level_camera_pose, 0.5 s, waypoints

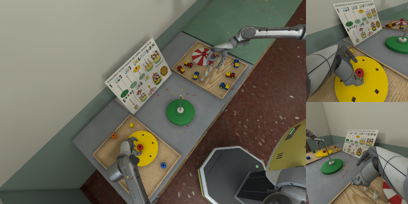R 263 839 650, -30 76 -58, -95 -17 27, 29, tips 13 20 134, 16 82 136, 7 47 80, -11 43 72. L -202 940 199, 40 90 18, 39 1 -92, 37, tips 13 -14 134, 16 -88 135, 7 -47 80, -11 -43 71. Base. Camera 1013, -11 89 45, 99 13 0
R566710413470576442405483527029t500500500i500500500m500500500r500500500 L449735300540590518539501408037t500500500i500500500m500500500r500500500 B500500500

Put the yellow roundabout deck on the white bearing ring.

L449736299540590518539501408037i500501500
